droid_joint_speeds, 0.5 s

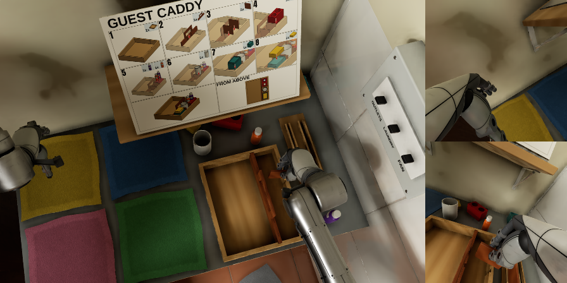R joints -26 71 19 108 69 -50 26, 450 -657 982, 6 20 -98, 96 -29 0, 0, tips 17 41 134, 26 57 136, 6 58 135, -11 57 132. L joints 112 28 -108 81 -99 54 -96, 673 -53 1100, 0 0 -100, -100 0 0, 104, tips 9 10 133, 25 -112 135, 6 -113 135, -11 -113 131. Torso joints 810. Base. Camera 229 -355 2083, 32 -12 -94, -32 -95 1

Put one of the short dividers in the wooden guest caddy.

[-0.04, 0.04, 0.04, -0.06, 0.48, -0.01, -0.72, 1.00, -0.002, -0.001, 0.002, 0.000, 0.000, 0.000, 0.000, 0.000, 0.000, 0.000, 0.000, 0.000, 0.00, 0.00, 0.00, 0.00, 0.00, 0.00, 0.00, 0.00, 0.000, 0.000, 0.000, 0.000, 0.000, 0.000, 0.000, 0.000, 0.000, 0.000, 0.000, 0.000, 0.000, 0.000, 0.000, 0.000]
